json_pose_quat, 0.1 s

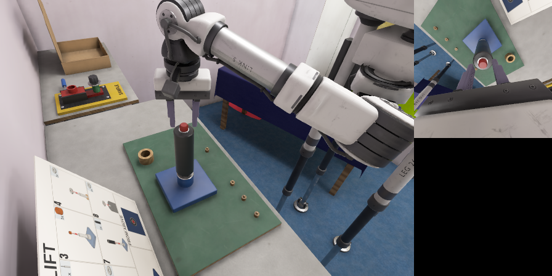R 723 -193 262, 0 -1 -100, 87 -50 0, 40. Base. Camera 939 192 606, -44 -60 -67, -83 56 4
{"arm": {"position": [0.723, -0.193, 0.262], "rotation": [0.004, 0.866, 0.500, -0.004], "gripper": 0.040}, "base": [0.000, 0.000, 0.000]}

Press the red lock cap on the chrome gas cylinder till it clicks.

{"arm": {"position": [0.715, -0.191, 0.295], "rotation": [0.004, 0.866, 0.500, -0.003]}}
